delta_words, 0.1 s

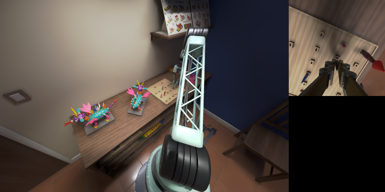R 384 757 978, -12 97 -19, 83 -1 -56, 10. Camera 833, 0 70 71, 100 0 0

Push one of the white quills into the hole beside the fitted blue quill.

R left 12 up 14 near 18 tipaway 4 ccw 2 tipright 6 close 10
